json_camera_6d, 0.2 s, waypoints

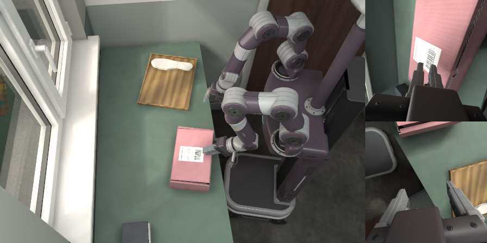R 154 -96 1675, -23 47 85, -96 -26 -12, 80. L 110 135 1563, -77 24 59, 63 47 62, 13. Base. Camera 1541, 0 -52 -85
{"right": {"position": [0.154, -0.096, 1.675], "rotation": [-0.160, 0.843, -0.513, -0.959, -0.255, -0.120], "gripper": 0.080}, "left": {"position": [0.110, 0.135, 1.563], "rotation": [0.131, -0.848, 0.514, 0.629, 0.472, 0.618], "gripper": 0.013}, "base": [0.000, 0.000, 0.000]}

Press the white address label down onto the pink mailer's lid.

{"right": {"position": [0.154, -0.096, 1.675], "rotation": [-0.160, 0.844, -0.512, -0.959, -0.255, -0.121], "gripper": 0.080}, "left": {"position": [0.108, 0.135, 1.565], "rotation": [0.132, -0.848, 0.514, 0.628, 0.473, 0.618], "gripper": 0.000}, "base": [0.000, 0.000, 0.000]}
